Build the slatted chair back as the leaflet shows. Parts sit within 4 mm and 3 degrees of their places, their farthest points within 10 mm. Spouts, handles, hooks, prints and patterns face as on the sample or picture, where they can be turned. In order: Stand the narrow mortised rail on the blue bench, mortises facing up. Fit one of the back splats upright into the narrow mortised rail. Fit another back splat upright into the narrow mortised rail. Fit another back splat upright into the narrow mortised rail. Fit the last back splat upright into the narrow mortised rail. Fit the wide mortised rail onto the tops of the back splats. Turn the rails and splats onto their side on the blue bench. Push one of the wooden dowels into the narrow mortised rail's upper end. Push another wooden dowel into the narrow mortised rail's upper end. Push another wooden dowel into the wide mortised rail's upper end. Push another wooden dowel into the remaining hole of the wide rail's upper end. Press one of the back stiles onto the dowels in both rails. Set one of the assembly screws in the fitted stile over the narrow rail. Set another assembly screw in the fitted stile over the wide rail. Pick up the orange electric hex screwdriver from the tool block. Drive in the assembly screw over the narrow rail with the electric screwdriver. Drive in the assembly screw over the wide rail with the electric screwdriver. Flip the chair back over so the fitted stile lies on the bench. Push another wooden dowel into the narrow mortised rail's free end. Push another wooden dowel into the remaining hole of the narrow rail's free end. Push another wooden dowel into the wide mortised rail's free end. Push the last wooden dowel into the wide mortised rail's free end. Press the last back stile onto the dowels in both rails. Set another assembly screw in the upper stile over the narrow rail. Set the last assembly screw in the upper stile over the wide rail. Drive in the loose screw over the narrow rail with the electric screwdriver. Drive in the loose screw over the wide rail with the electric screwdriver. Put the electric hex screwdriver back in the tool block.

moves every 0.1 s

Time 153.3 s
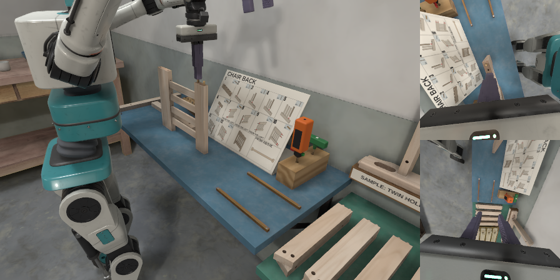C529 R528509413521598494580486558048e472482369 L491568484502600499411501455000e445509544

L500510501
L500496504501500502520
L499485518
L496478533
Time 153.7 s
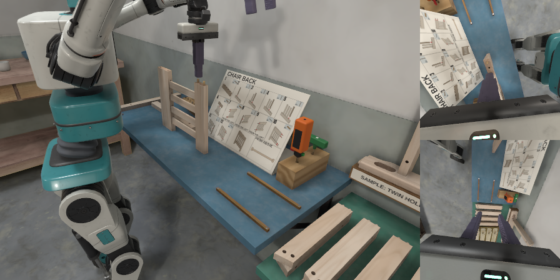C529 R529509413521598494580487558048e472482369 L491566485500600500411500455000e444508545

L494489544
L495505549e479504535
L496517550
L496522548
